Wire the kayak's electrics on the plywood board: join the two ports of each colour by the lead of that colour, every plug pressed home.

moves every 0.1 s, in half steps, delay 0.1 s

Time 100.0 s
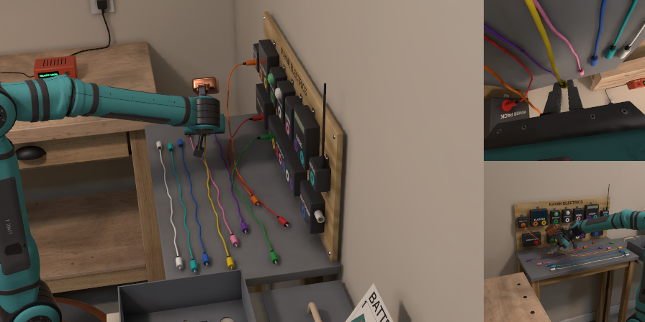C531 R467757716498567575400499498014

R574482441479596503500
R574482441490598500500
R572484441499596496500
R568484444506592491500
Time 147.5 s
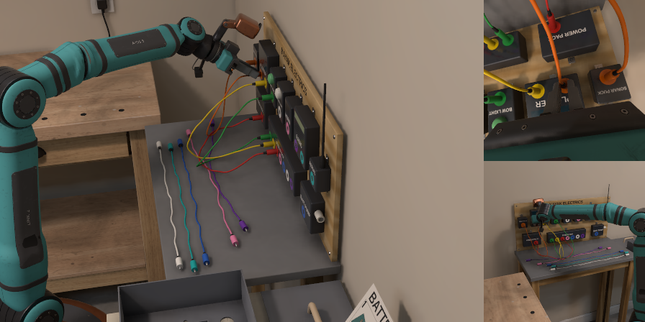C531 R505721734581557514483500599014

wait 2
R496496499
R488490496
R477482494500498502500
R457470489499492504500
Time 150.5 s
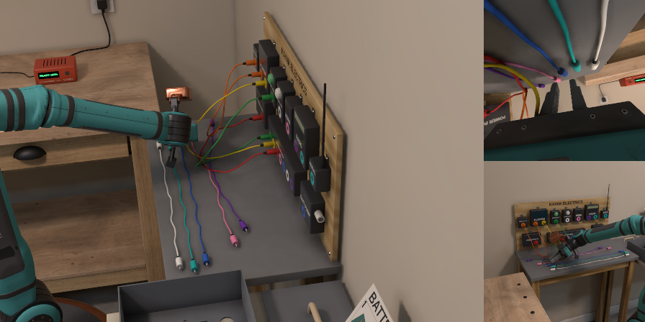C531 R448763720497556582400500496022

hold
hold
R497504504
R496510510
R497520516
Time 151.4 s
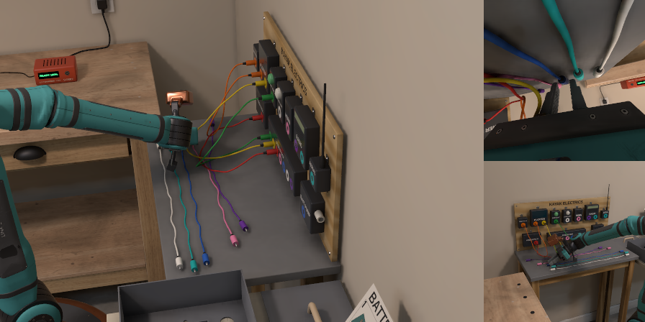C531 R448768723496557582400500496022

hold
hold
R498498498498500500478
hold
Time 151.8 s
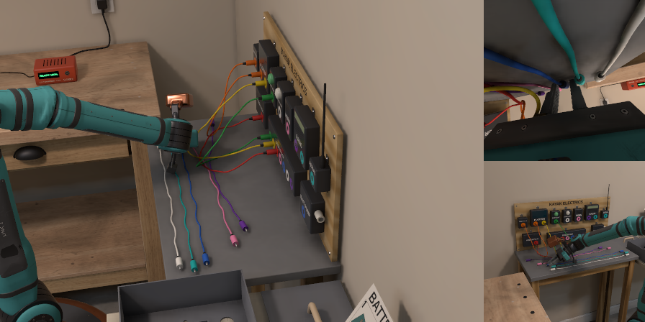C531 R448770723497556582400500496021

hold
hold
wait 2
R497488493
R498474488
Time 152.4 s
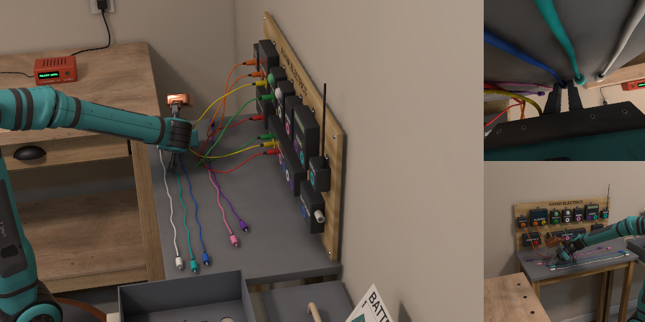C531 R448770723497557582400500496014

R498452475
R499428465
R501404454500502500500
R503380444500506500500
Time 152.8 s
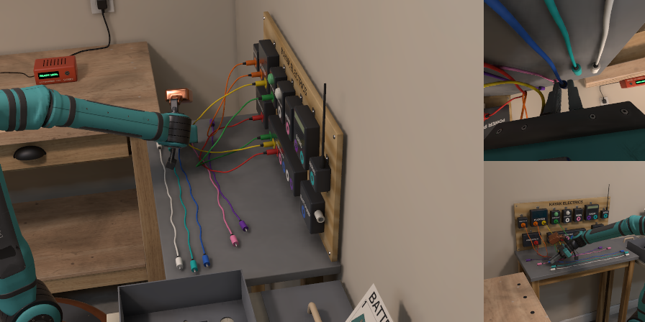C531 R448763720496557582400500496014

R513352429498516500500
R526330413494528501500
R545316398492546501500
R563316386490564500500
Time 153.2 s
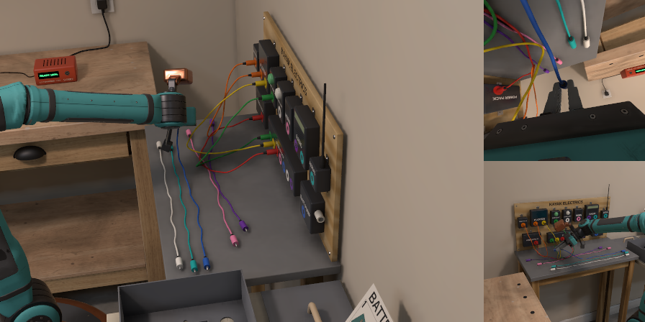C531 R450742710503558581400499504014

R584340380490580500500
R603374377492592501500
R623432376496600499500
R635488376500606498500
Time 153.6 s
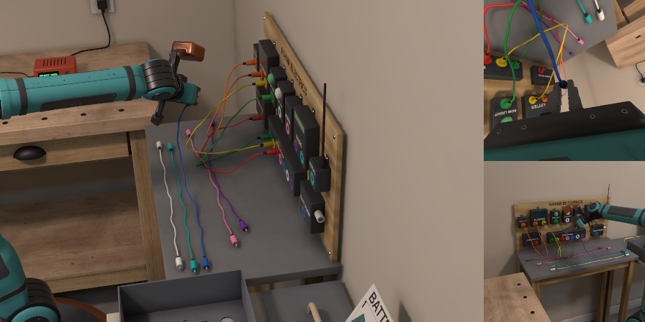C531 R462720693531563571409499541014

R641544381503604494500
R639584389504598490500
R625602404504584488500
R605606426504568488500
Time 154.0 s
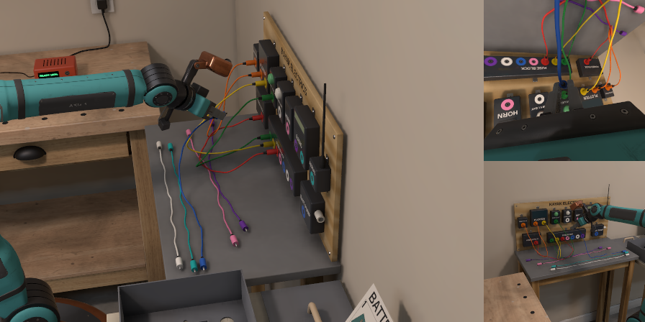C531 R483725675563562547441499581014

R586604441504556490500
R577602450504548490500
R571602459501540492500
R568600464501534492500
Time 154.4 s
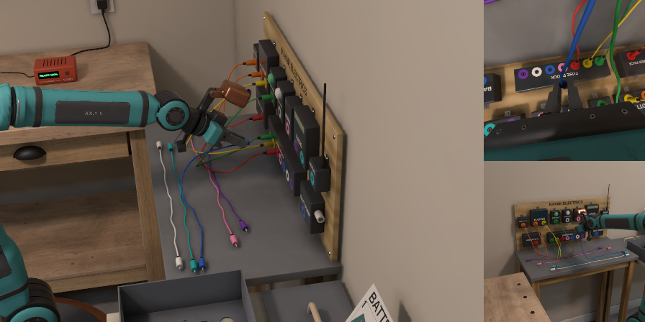C531 R497740666577558527468499595014

R563594474501528494500
R555574483501520496500
R546550493
R538526500
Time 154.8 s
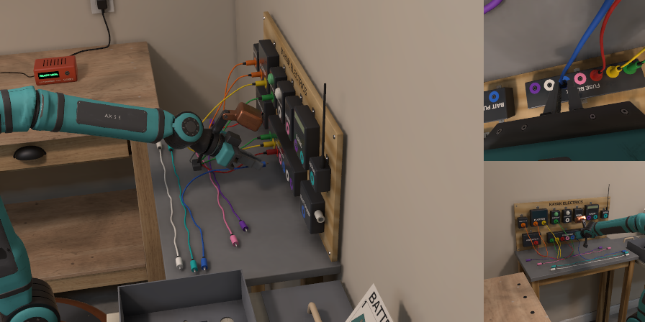C531 R506754662582555516481500598014

R530510503
R524504502
R516500501
hold
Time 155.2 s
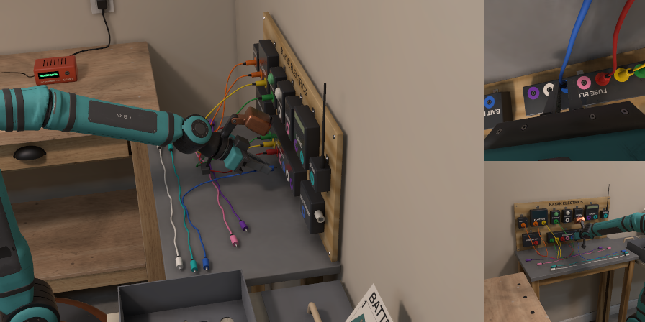C531 R511756662582555515483500598014

hold
R500498500
hold
hold
hold
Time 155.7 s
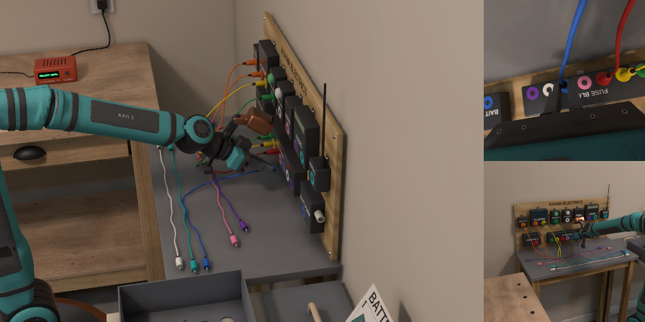C531 R512756662582555515483500598014

hold
R502498500500500498500
R508498501501500496500
R514498502
R518498503
R522498503
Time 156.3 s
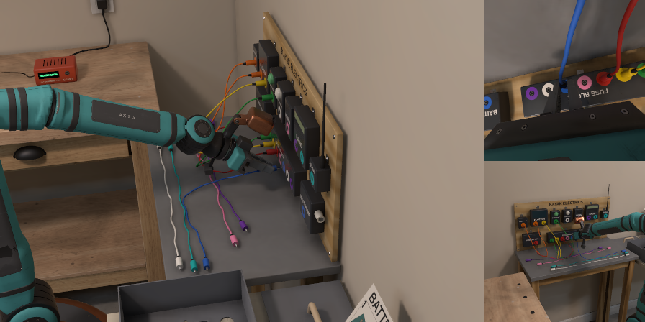C531 R513756662583554515483500598014

R522498503500500498500
R522498503
R520498503501500496500
R520500503
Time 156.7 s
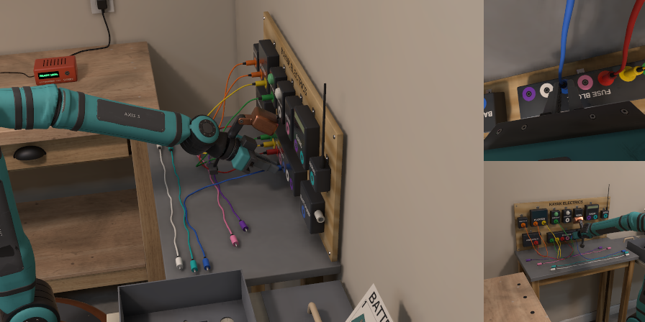C531 R516756663583554515483500598014

R518500503
hold
R512500502500500498500
R502498500500500500500
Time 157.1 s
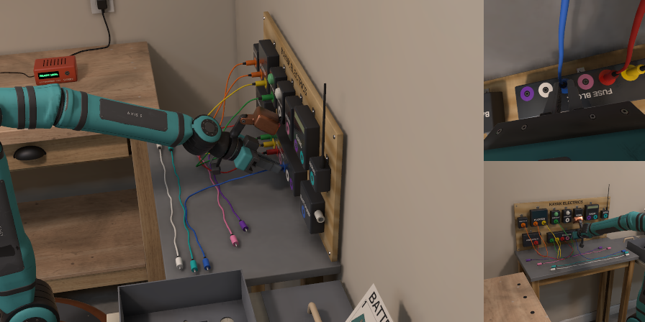C531 R518756663584553515483500599014

R496496499500500502500
R494496499
hold
hold
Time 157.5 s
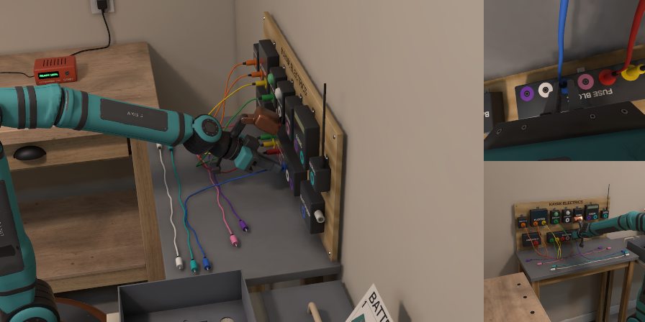C531 R518756663583554514483500599014

hold
hold
R496496499500500500510
R496496499500500500509
hold
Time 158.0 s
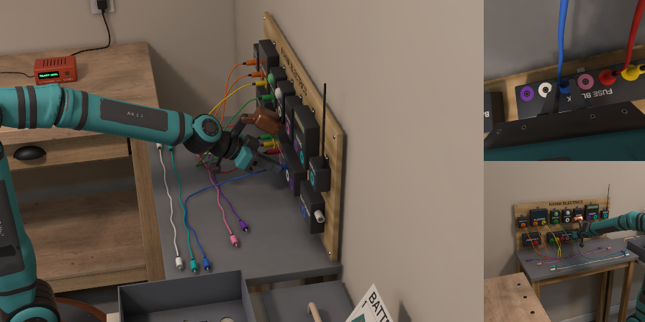C531 R518756663583554514483500599024

R496498497
R496498497
R488492496
R479484495
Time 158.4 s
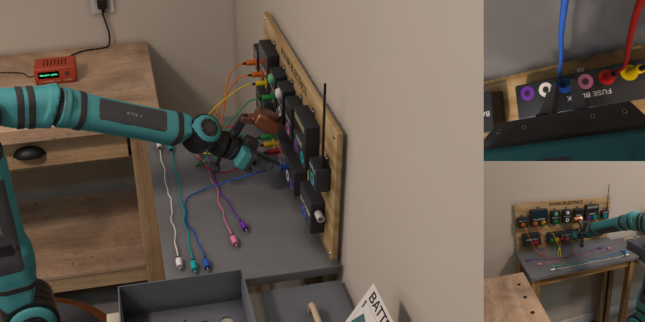C531 R517756663583554514483500599023

R458472485500506500500
R439464474500516500497
R420464457500534502500
R412468439500552502500
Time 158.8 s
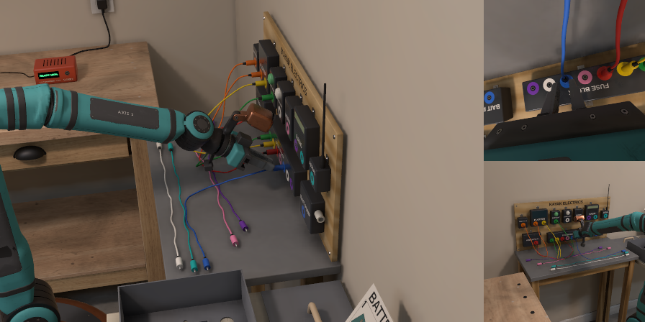C531 R512753661583554511487500599020

R415478424500570502500
R421488408500586500500
R433498400500598500500
R441502397500606500500
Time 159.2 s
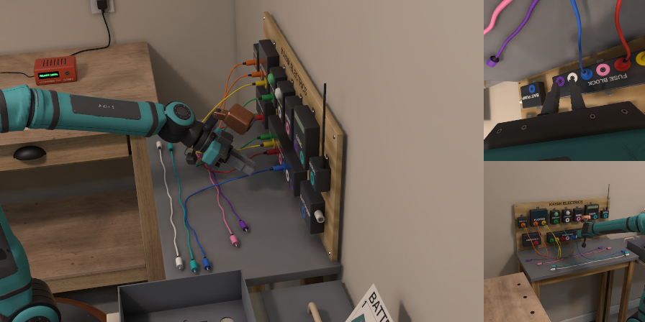C531 R499750650582555484520499598020

R456504398500610502500
R465508399500610502500
R477512405499604504500
R484518412500596502500
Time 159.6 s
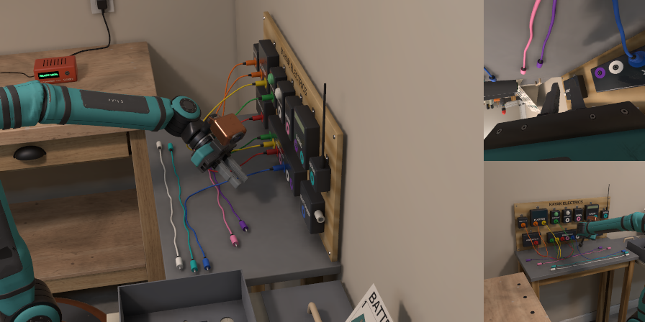C531 R493751635561556445568499574020

R492524426500580502500
R496532439500564502500
R499538455500544502500
R501542468
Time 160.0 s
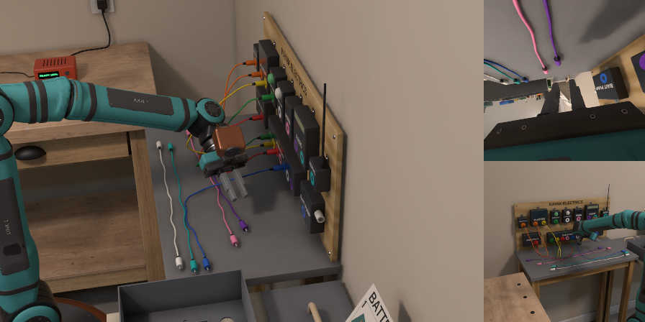C531 R492755624534557425591499541020

R501540480
R502538488
R499530494
R499522496
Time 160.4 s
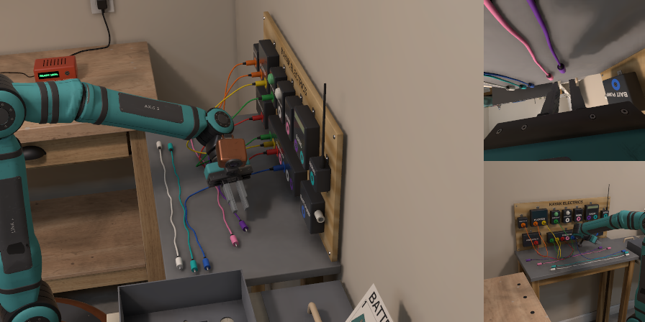C531 R492761621528557423594500534020

hold
R498506498
hold
hold
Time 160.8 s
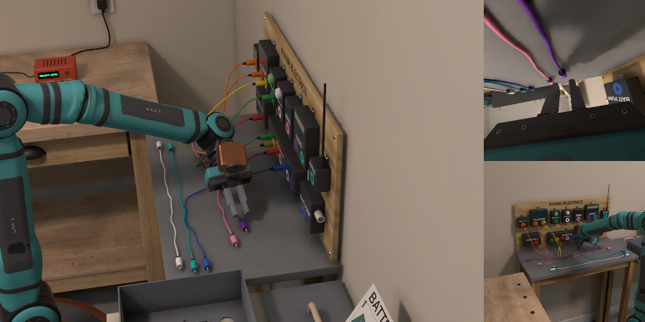C531 R492764621528557423594500534020

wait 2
R501504494
R502510488
R505520483
R505526481
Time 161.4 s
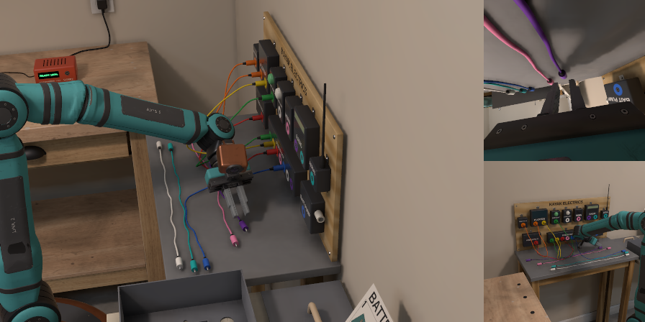C531 R493764621528557423594500534020

R504528486
R501524492
R499516496
hold
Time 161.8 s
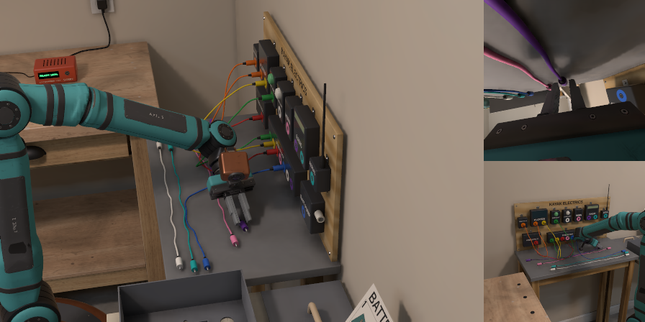C531 R494768618528557423594500534020

hold
R498500498500500500481
hold
hold
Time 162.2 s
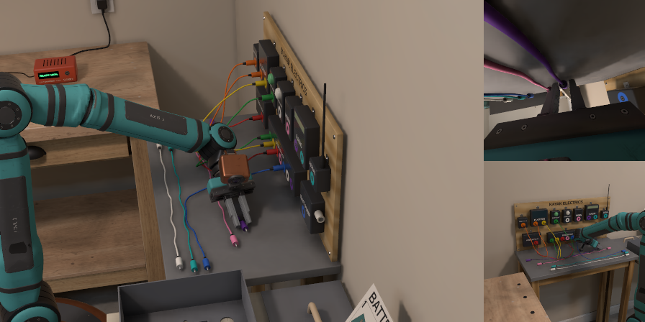C531 R494770618528557423594500534016

hold
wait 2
R498486500
R498472500
R500448502500494500500
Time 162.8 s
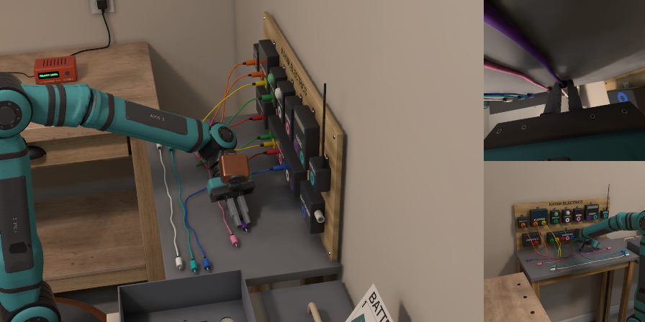C531 R494769618528557423594500534013

R503432507500484500500
R510424516498466500500
R518426525498450498500
R525440534498430498500
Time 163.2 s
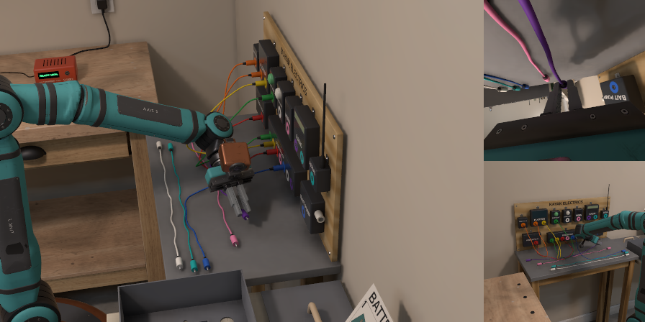C531 R495760620534557425591501542013

R530458543498416498500
R535470550500402498500
R536478556500394498500
R535482560500390498500
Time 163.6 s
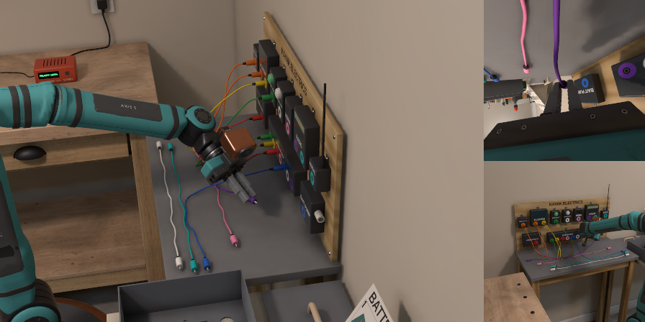C531 R499754626561556445567501575013

R533486560501392496500
R528492553501404496500
R525496545503420496500
R522502538503432496500
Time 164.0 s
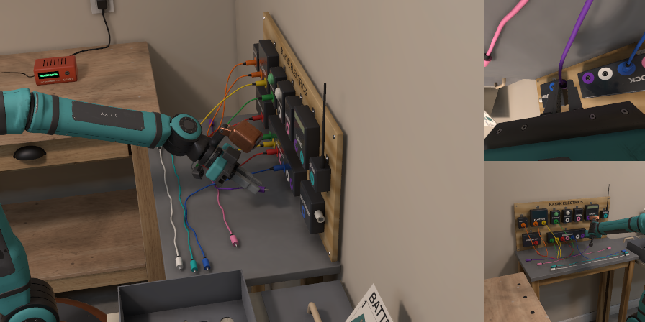C531 R504753634581556483520501598013

R521506532503446496500
R524510526501456496500
R525512520501466496500
R528512515500476498500
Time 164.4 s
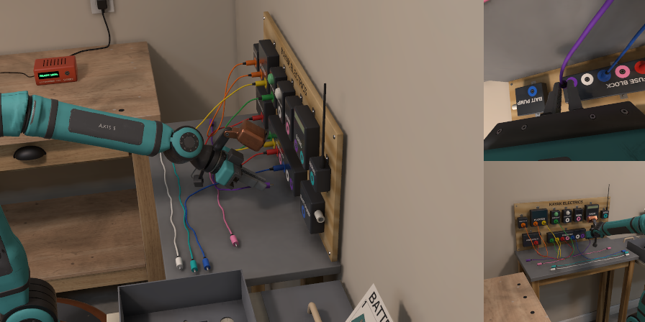C531 R508754639583555507492500600013

R531512511500484498500
R531508509
R531506507
R525500506
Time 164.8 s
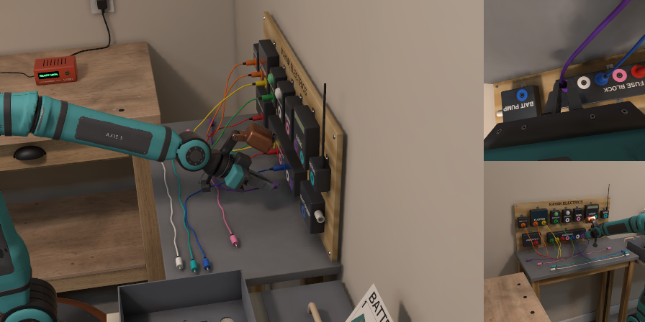C531 R512756641582555514483500599013

R520498503
hold
hold
hold
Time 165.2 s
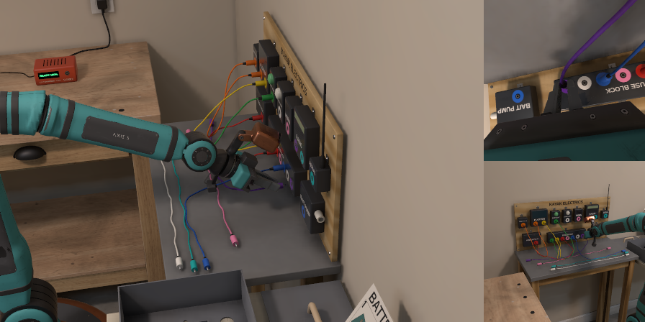C531 R516756641582555514483500599013

hold
hold
hold
hold
R500496502
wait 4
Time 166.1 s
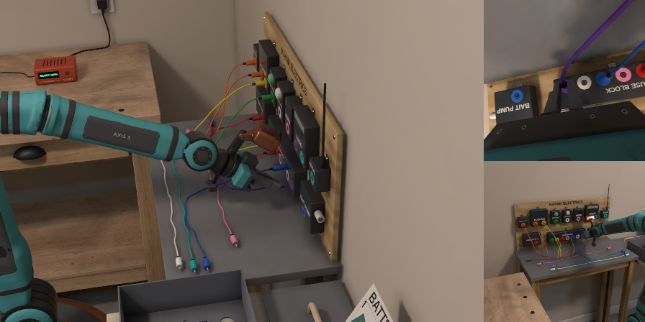C531 R516756642583555514483500599013

R502498500
R506496501
R512496504
R515496505
R519498505
R522500503500500498500
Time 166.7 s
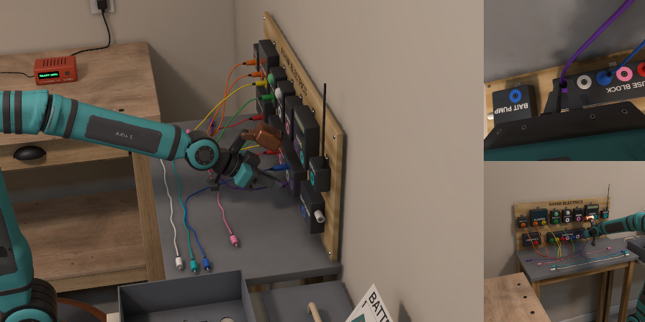C531 R518756642583555514483500599013

R522500503
R522500503501500496500
R521500505
R519500505
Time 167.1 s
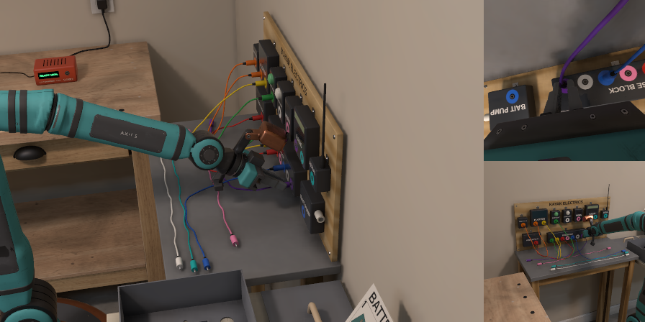C531 R520756642583555514483500599013

hold
hold
R504498503502498500500
R498496502
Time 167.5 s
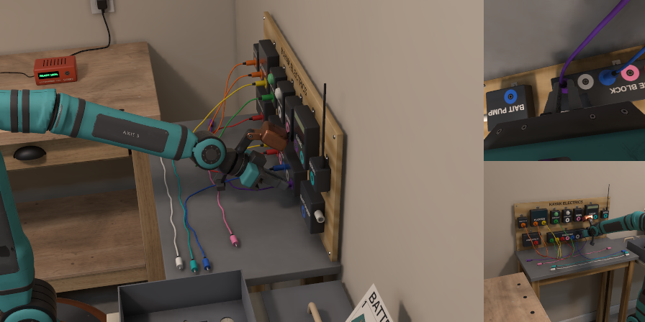C531 R521756643583554514483501599013

R496496501
R496496501500500500500
hold
hold
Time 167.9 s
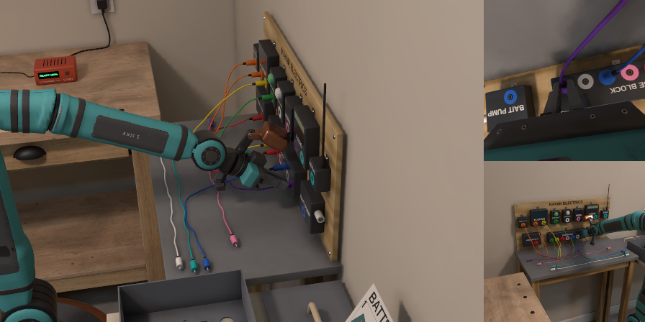C531 R521756642582555515483500599013

hold
hold
R496496501500498500510
R496496501500498500509
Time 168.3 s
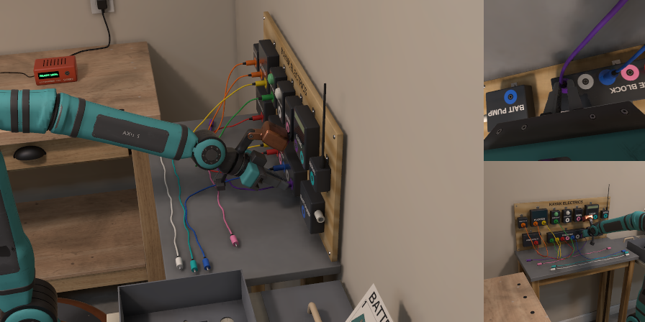C531 R521756643582555514483500599013

hold
hold
R496496499
R490490498
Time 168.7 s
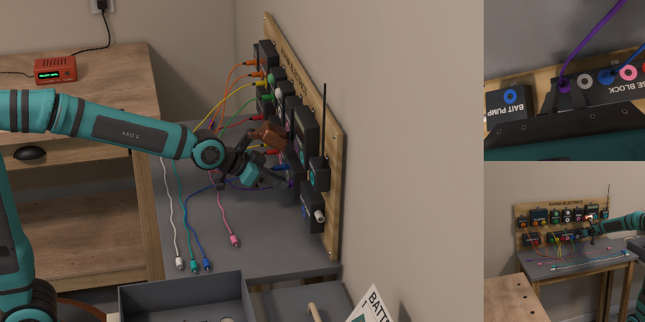C531 R521756643582555515482500598022

R479482495500502500500
R461472488500508500500
R445464479500518500500
R440466472500528500500
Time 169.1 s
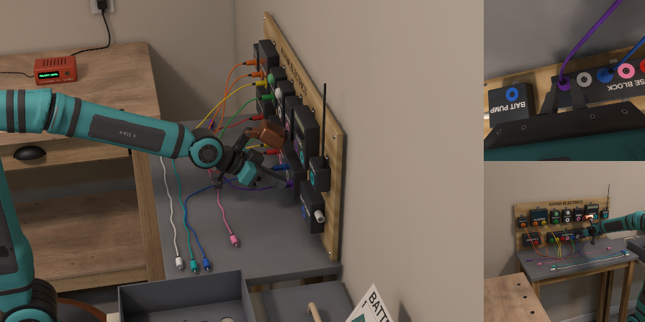C531 R519754642582555514483500599022

R443472467500536500500
R449480462500542500500
R451488454500554500500
R450494443500570500500
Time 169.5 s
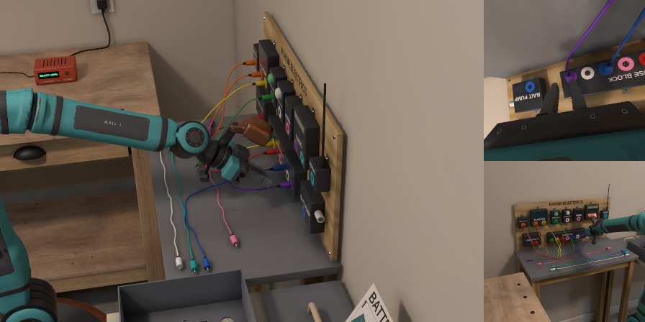C531 R510750638583556502498500600022

R446496433500588500500
R441500424500602500500
R436502417498610500500
R430504416498614500500
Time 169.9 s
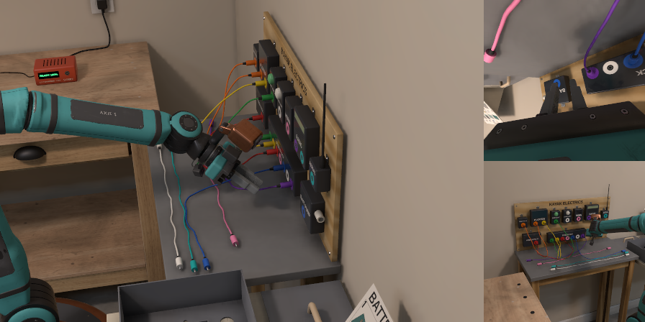C531 R503750629577556471536499593022

R430508418498612502500
R433512423500606502500
R442518430500594502500
R451528439500580502500
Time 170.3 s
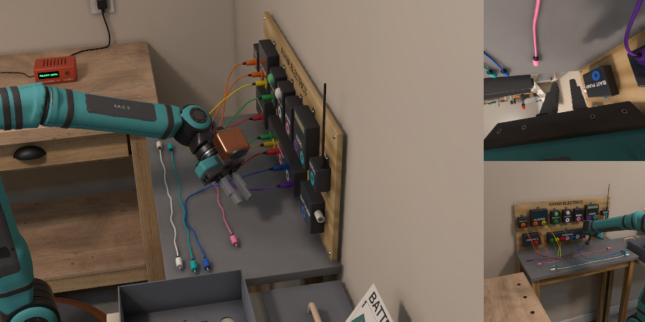C531 R494751617550556435580499560022

R464536450500560502500
R476542462500540502500
R486544473
R494542485
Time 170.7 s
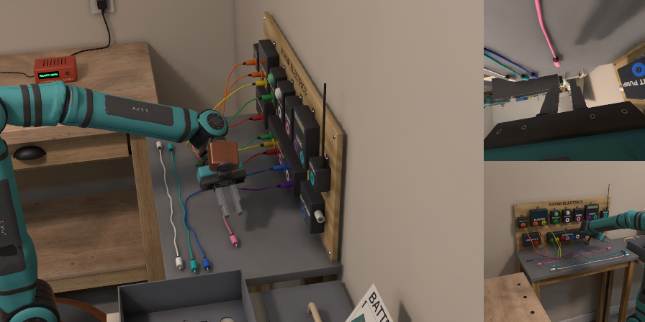C531 R488756609524557421596499529022

R497536491500504502500
R499530496
R498520498
hold
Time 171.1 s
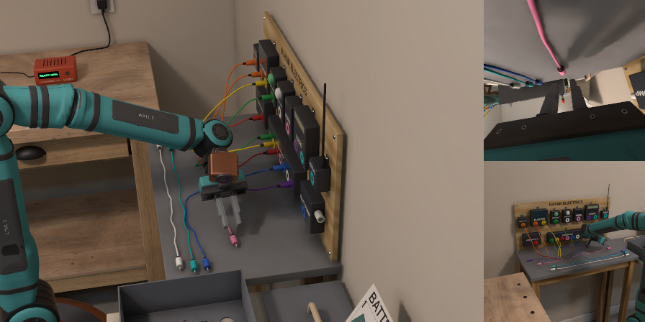C531 R487762607521557420597500525022

hold
hold
hold
R499504494
R500510488
